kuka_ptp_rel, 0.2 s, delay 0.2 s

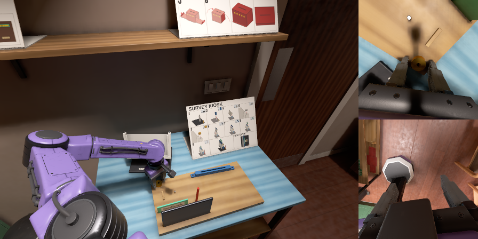R joints 82 94 127 123 -10 -151 95, 344 -395 392, 0 0 -100, 0 -100 0, 94. L joints 98 100 51 114 -84 -74 129, 332 474 50, 0 0 -100, -100 -1 0, 43. Torso joints 825. Base. Head 49 37. Camera 107 66 755, 52 60 -60, 75 -66 0

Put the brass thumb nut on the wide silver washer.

L: PTP_REL {A1 -0.03, A2 -0.09, A3 -0.10, A4 -0.09, A5 -0.05, A6 0.17, A7 -0.05}
